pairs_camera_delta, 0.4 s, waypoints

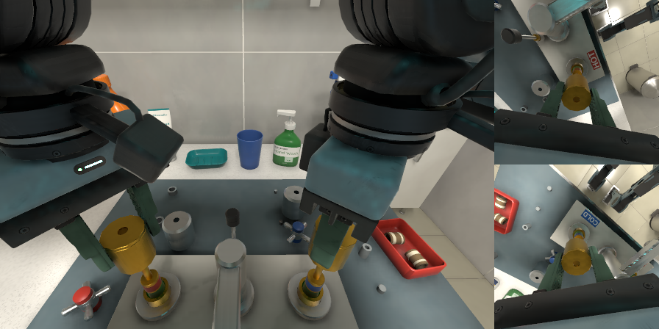R 91 76 216, 0 82 58, -63 45 -64, 40. L -126 78 214, 0 81 58, -63 45 -63, 40. Base. Camera 360, 0 -82 -58

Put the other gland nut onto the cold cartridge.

R: position x=-2 y=+29 z=+17 rotation rx=+0.0 ry=-3.1 rz=-1.6 grip=-10 | L: position x=+3 y=+29 z=+18 rotation rx=-0.1 ry=-3.0 rz=-1.9 grip=-10
